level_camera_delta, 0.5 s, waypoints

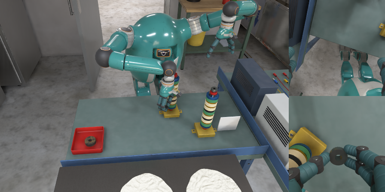R 108 781 856, 0 100 0, -64 0 -77, 20, tips 0 -18 145, 12 19 147, -12 19 147. L 408 590 1076, 0 100 -1, -93 0 -36, 126, tips 0 75 145, 12 -74 146, -12 -74 146. Base. Camera 913, 0 64 77, 100 1 0

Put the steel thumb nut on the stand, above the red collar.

R508373524500398500486t500516493i500487495m500486495 L500500500500500500500t500499500i500500500m500500500 B500500500
